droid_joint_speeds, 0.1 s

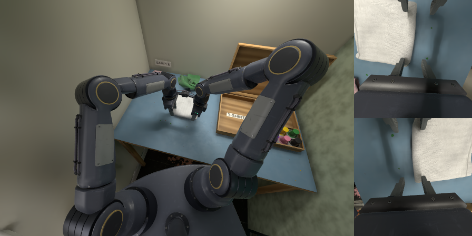R joints 15 30 13 113 -34 38 -38, 432 -225 67, 6 11 -99, 86 -50 0, 46. L joints -25 66 14 68 -27 60 -71, 497 -119 66, -6 -10 -99, -86 50 0, 46. Torso joints 466. Base. Head -15 57. Camera 41 -19 706, 52 -14 -84, -26 -97 0

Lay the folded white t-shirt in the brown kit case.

[0.01, 0.06, -0.02, -0.05, -0.02, -0.02, -0.01, 0.59, 0.01, 0.07, 0.00, -0.11, 0.00, 0.02, -0.03, 0.59, 0.000, 0.000, 0.000, 0.00, 0.00, 0.00]
